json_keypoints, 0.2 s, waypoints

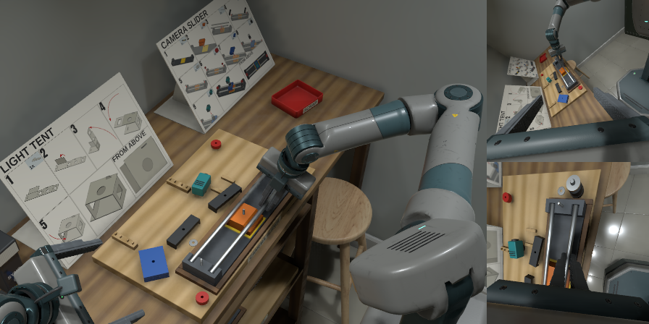R 466 -489 865, 33 -4 -94, -94 11 -33, 10. L 528 17 1153, -8 -78 -62, -81 41 -41, 128. Base. Camera 92 439 1983, 31 -65 -70, -90 -43 0
{"right": {"points": [426.5, -484.6, 978.5, 480.5, -490.8, 870.4, 452.0, -487.5, 860.3]}, "left": {"points": [538.1, 110.1, 1227.4, 468.1, 47.4, 1122.4, 588.3, -14.0, 1183.2]}, "base": [0.0, 0.0, 0.000]}

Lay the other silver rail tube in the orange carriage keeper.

{"right": {"points": [425.4, -486.2, 977.2, 485.0, -491.5, 871.2, 446.3, -486.9, 857.3]}, "left": {"points": [538.6, 109.9, 1227.1, 468.7, 47.0, 1122.0, 588.9, -14.2, 1183.0]}, "base": [-0.7, 0.0, 0.000]}
